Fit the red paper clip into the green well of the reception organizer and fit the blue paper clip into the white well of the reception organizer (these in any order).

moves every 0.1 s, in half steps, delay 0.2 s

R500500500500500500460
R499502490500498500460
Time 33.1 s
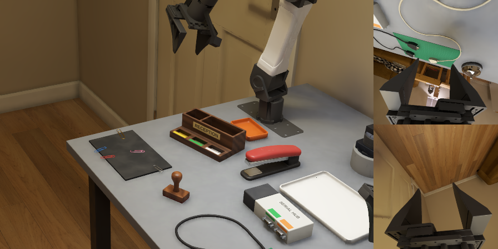C528 R507658652458587526419478445075 L584657437449586494541518411075

R494502475500496498460
R483506451502488496469
R469510424502478496500
R453512400505464492500
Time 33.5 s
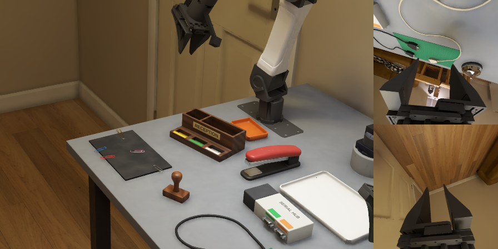C528 R507658651458587526420478444035 L584657437449586494541518411075

R436510391507448490500
R420510382511436491500
R411514377513428491500
R405514373515422493500
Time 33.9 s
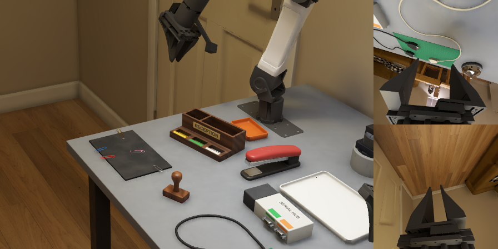C528 R498659635455588517434481427021 L584657437449586494541518411075

R401514371516418495500
R409516367517414493500
R422524364517412487500
R430528359515410487500
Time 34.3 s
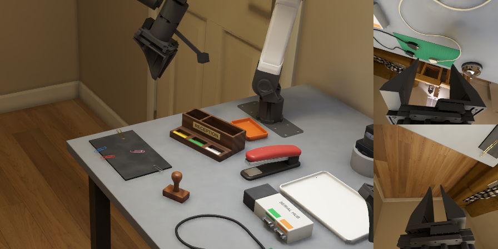C528 R487663614458591502467487407021 L584657437449586494541518411075

R432532351513408487500
R435534349513410489500
R436536353513414491500
R442538361513422493500
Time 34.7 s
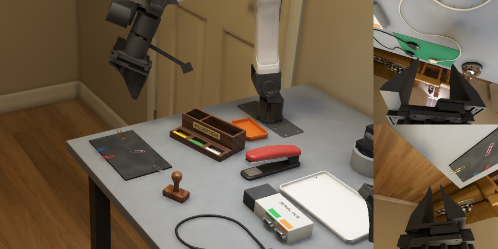C528 R475667591465593490509493401021 L584657437449586494541518411075

R447538372513430493500
R454538388513448493500
R459538407513466493500
R467538429513482493500
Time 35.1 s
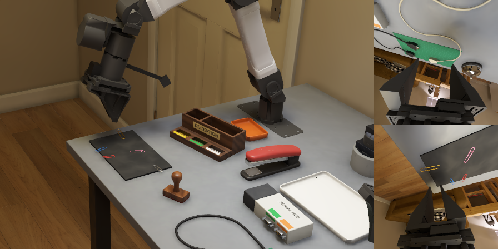C528 R464672570470594483544498410021 L584657437449586494541518411075

R476536448
R484532467
R493526481
R499520492
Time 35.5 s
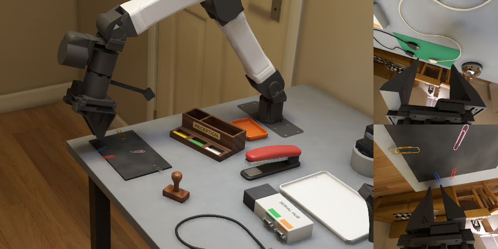C528 R457676557473595483554500416021 L584657437449586494541518411075

hold
hold
hold
hold
hold
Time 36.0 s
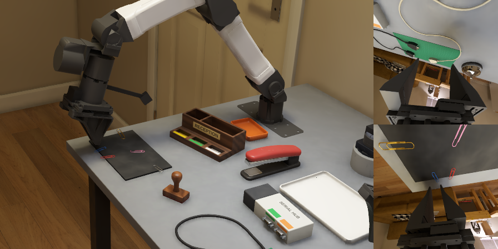C528 R457677555474595484554501416021 L584657437449586494541518411075

hold
R499520484502480498493
R498528472500460498500
R496532468500450498500
R496532468498450498500
R496526474498462498500
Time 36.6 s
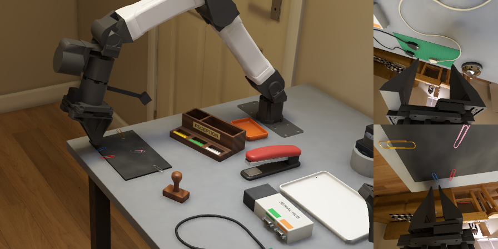C528 R457678555475595483559501420014 L584657437449586494541518411075

R497520482
R495516486
R497514488
hold
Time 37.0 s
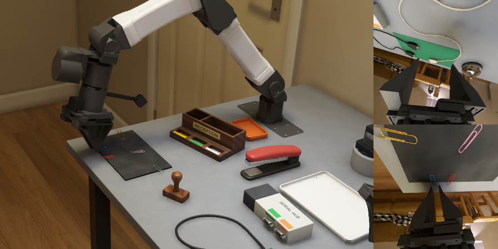C528 R457681553478595479571501430014 L584657437449586494541518411075

hold
hold
R497514488498494498500
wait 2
R500522500502498496500
R501528510506502496500
R501532512508504495500
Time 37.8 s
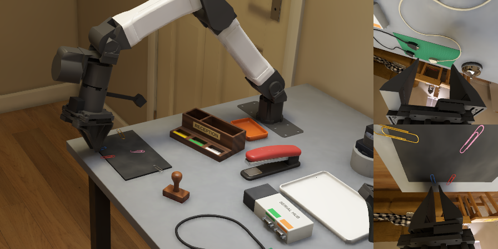C528 R457681553479595479573501431014 L584657437449586494541518411075

R503534512
R503536512508502495500
R503534510
R503530508
R503530508506502494500
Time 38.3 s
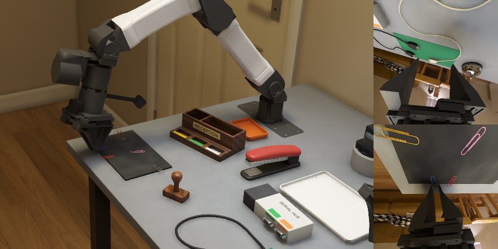C528 R457682553479596480572501431014 L584657437449586494541518411075

hold
hold
hold
hold
hold
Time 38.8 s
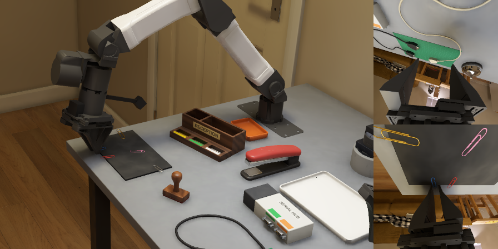C528 R457683554480596481572502431014 L584657437449586494541518411075

R504524506506502496497
hold
R504524506506502496497
hold
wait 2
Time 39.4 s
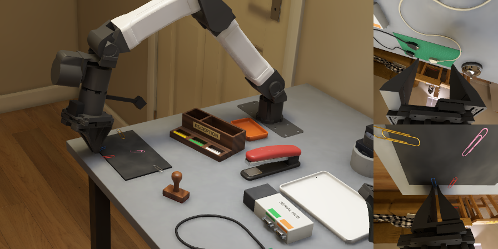C528 R457683554479596481572502431008 L584657437449586494541518411075

R496488502500502504500
R490454497495502512500
R488436497495502516500
R486424497493502518500
R486416497493502520500
R488420497493502520500
hold
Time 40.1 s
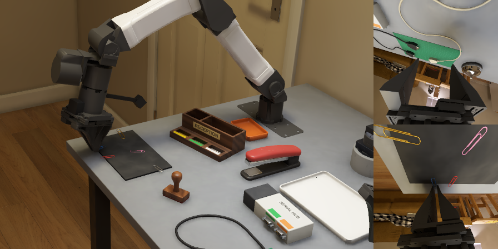C528 R456681554478595481572503431008 L584657437449586494541518411075

R494454500
R496468502
hold
hold
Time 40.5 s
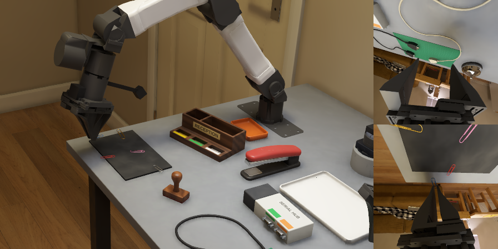C528 R455673553472594478572505431008 L584657437449586494541518411075

R513470493495490508500
R531466486493476510500
R563462484491456511500
R591458482487436515500
R614456480483414517500
